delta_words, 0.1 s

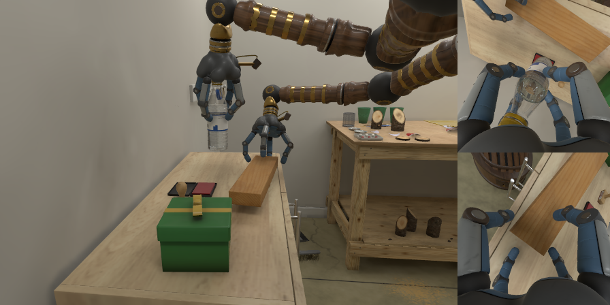R 136 308 1071, -15 82 -55, -96 0 28, 112, tips 0 -66 179, 66 0 179, 0 65 179, -66 0 179. L -37 102 887, -8 95 30, 84 23 -49, 58, tips 0 39 179, 38 0 178, 0 -38 178, -40 0 179. Camera 370, 0 25 97, 100 2 0

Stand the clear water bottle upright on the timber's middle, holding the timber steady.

R right 0 open 1t500500500i500500500m500500500r500500500 L right 33 down 6 away 9 cw 9 close 15t500487495i483500493m500516493r519502492
